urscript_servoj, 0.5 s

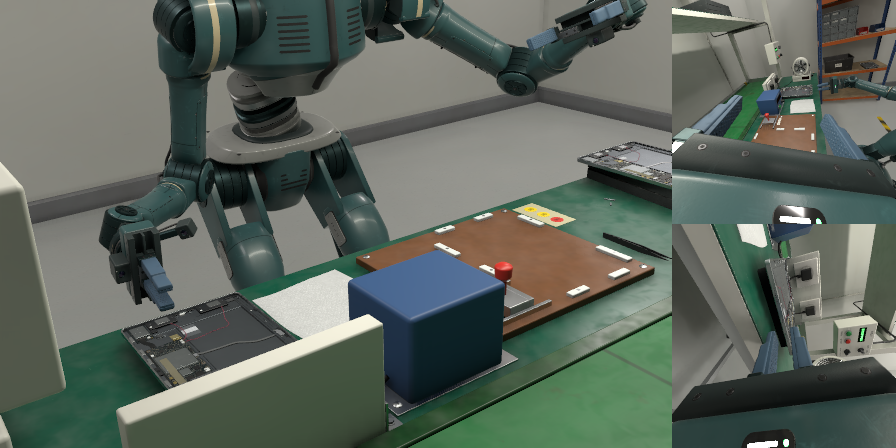R joints -16 -2 45 110 81 -41 19, 402 -454 29, 99 -7 -11, 11 0 99, 19. L joints 32 47 -2 96 125 -77 103, 477 235 308, 21 -97 -9, -90 -16 -41, 110. Torso joints 310. Camera 1320 -754 514, -78 50 -39, 55 83 -4
servoj([-0.2766, -0.0372, 0.7848, 1.9284, 1.4095, -0.7146, 0.3284]) # right
rq_move(211) # right
servoj([0.5607, 0.8158, -0.0337, 1.6818, 2.1827, -1.3462, 1.7976]) # left
rq_move(0) # left
set_torso([0.310])

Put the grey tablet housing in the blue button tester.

servoj([-0.2109, -0.0157, 0.7582, 1.8724, 1.3610, -0.6993, 0.3426]) # right
